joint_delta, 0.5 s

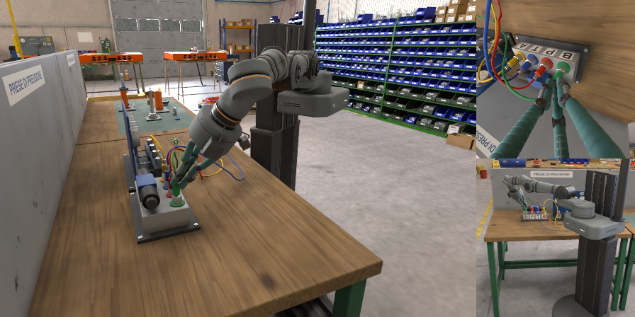R joints 84 -9 82 16 -68 100 -26, 48 -708 123, -57 -17 -80, 77 21 -60, 10. Torso joints 753. Base. Camera 553 -1135 432, -57 74 -36, 80 61 -1

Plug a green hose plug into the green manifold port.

R434593518493523472493490 B500500500
